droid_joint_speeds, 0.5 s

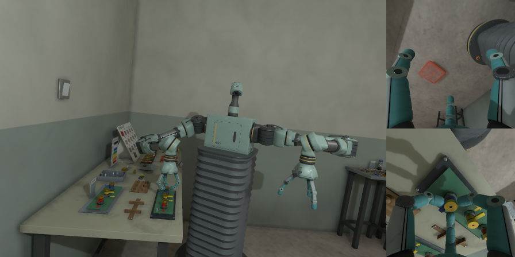R joints 55 42 -62 124 -160 134 156, 395 -189 43, 0 0 -100, 68 73 0, 29, tips 0 -23 132, 19 11 132, -20 11 132. L joints 74 90 -70 131 -125 114 -82, 301 422 150, 0 0 -100, 7 -100 0, 142, tips 0 82 147, 71 -41 147, -71 -41 147. Torso joints 343. Base. Camera 1314 367 488, -89 -43 -11, -44 89 11

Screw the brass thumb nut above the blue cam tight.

[0.37, 0.09, -0.49, 0.00, 0.45, -0.53, -1.65, 0.79, 0.000, 0.000, 0.002, 0.001, 0.000, 0.002, 0.000, 0.000, 0.000, 0.00, 0.00, 0.00, 0.00, 0.00, 0.00, 0.00, 0.00, 0.000, 0.000, 0.000, 0.000, 0.000, 0.000, 0.000, 0.000, 0.000, 0.000, 0.000, 0.000, 0.000]
